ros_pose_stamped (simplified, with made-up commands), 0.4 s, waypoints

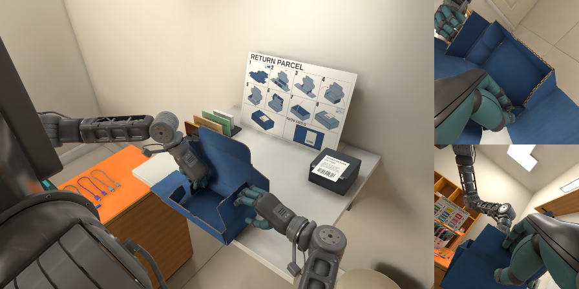R 457 -99 908, 2 82 -58, 1 57 82, 41, tips 15 19 124, 21 75 125, 4 75 125, -13 75 121. L 483 119 862, 24 23 -94, 0 97 24, 0, tips 17 -39 123, 21 -51 125, 5 -51 123, -12 -49 121. Base. Camera 30 -448 1525, 58 57 -58, 66 -74 -8
right_pose: {position: {x: 0.4571, y: -0.0994, z: 0.9077}, orientation: {x: 0.009, y: 0.887, z: 0.461, w: 0.004}}
right_gripper: {position: 0.0406}
right_thumb: {thumb_x: 0.0153, thumb_y: 0.0192, thumb_z: 0.1245}
right_index: {index_x: 0.0209, index_y: 0.0746, index_z: 0.1250}
right_middle: {middle_x: 0.0038, middle_y: 0.0750, middle_z: 0.1251}
right_ring: {ring_x: -0.0130, ring_y: 0.0754, ring_z: 0.1215}
left_pose: {position: {x: 0.4833, y: 0.1193, z: 0.8616}, orientation: {x: 0.012, y: 0.986, z: 0.119, w: 0.119}}
left_gripper: {position: 0.0000}
left_thumb: {thumb_x: 0.0168, thumb_y: -0.0390, thumb_z: 0.1234}
left_index: {index_x: 0.0210, index_y: -0.0514, index_z: 0.1254}
left_middle: {middle_x: 0.0047, middle_y: -0.0506, middle_z: 0.1231}
left_ring: {ring_x: -0.0116, ring_y: -0.0491, ring_z: 0.1206}
base: {forward: 0.0000, left: 0.0000, turn_left: 0.000}

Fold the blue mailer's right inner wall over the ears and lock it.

right_pose: {position: {x: 0.4579, y: -0.0786, z: 0.8875}, orientation: {x: 0.011, y: 0.969, z: 0.247, w: 0.006}}
right_gripper: {position: 0.0414}
right_thumb: {thumb_x: 0.0154, thumb_y: 0.0190, thumb_z: 0.1245}
right_index: {index_x: 0.0208, index_y: 0.0746, index_z: 0.1253}
right_middle: {middle_x: 0.0038, middle_y: 0.0752, middle_z: 0.1252}
right_ring: {ring_x: -0.0130, ring_y: 0.0752, ring_z: 0.1215}
left_pose: {position: {x: 0.4831, y: 0.1192, z: 0.8607}, orientation: {x: 0.012, y: 0.986, z: 0.120, w: 0.118}}
left_thumb: {thumb_x: 0.0210, thumb_y: -0.0768, thumb_z: 0.1014}
left_index: {index_x: 0.0184, index_y: -0.0273, index_z: 0.1124}
left_middle: {middle_x: 0.0049, middle_y: -0.0428, middle_z: 0.1187}
left_ring: {ring_x: -0.0113, ring_y: -0.0467, ring_z: 0.1195}
base: {forward: 0.0003, left: 0.0000, turn_left: 0.000}
